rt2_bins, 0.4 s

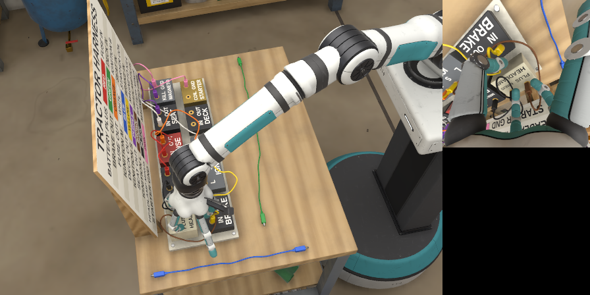R 767 235 91, 9 0 -100, 100 0 9, 59, tips 0 -37 147, 113 -36 129, 22 30 146, -23 30 147, -111 -36 131. Base. Camera 731 747 1171, -6 -55 -84, -98 18 -5

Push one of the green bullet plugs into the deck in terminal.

0 128 128 135 128 128 128 159 128 128 128 128 128 128 128 128 128 129 128 128 128 128 128 128 128 128
